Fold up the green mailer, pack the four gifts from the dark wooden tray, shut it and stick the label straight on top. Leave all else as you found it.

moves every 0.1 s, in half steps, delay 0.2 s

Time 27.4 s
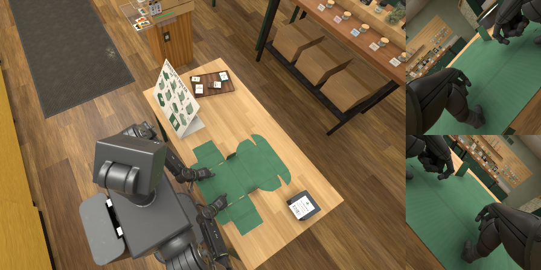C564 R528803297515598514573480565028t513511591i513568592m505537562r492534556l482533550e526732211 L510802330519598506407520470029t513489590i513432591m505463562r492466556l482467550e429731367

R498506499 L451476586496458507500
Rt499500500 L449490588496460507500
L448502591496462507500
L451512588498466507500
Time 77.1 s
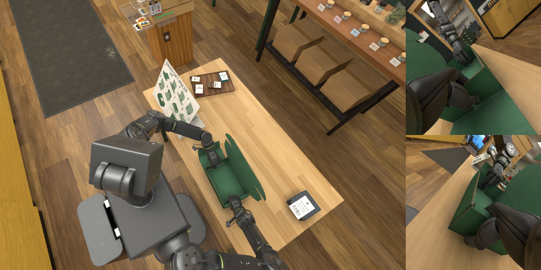C564 R541801293496600507473492596017t512521604i517549606m504553605r490553602l476563591e559701224 L518797346508598482451520585000t511466603i521458606m505456606r491464547l482465542e443722379

R498514492m500494500r500495500
R498512492i500498499m500495500r500500499
R500512492t501502500i500498500m500498500r500499499l502499500
Rt501510498i500494498m500498498r500498499
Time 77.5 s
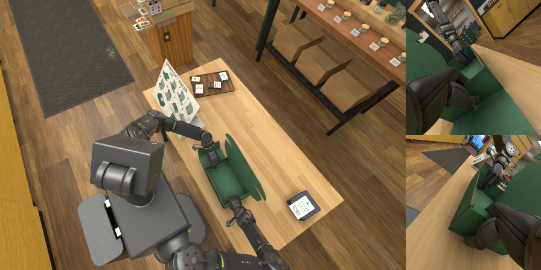C564 R541801293494600506473493596012t512521604i518544606m504547606r489549603l475564591e560700225 L518797346509598482451520585000t511466603i521458606m505456606r491464547l482465542e442722379

Rt502517495i499490496m500495497r500498500
Rt502522493i499487494m500494496r501497499l501498500
Rt502520493
Ri498487495m501493497r501496499
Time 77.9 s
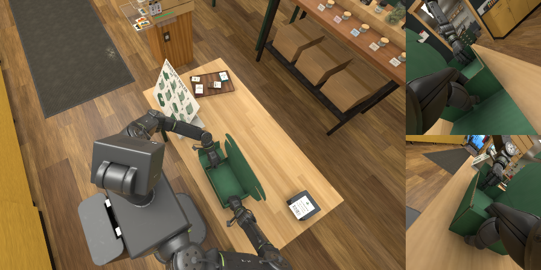C564 R541800293493600505473493596009t512524604i518543606m503547606r489550602l476563591e560700225 L518797346509598482451520585000t511466603i521458606m505456606r491464547l482465542e442722379

Rt503520493r500497499
Rl501499500
Ri494487494
Ri494489495
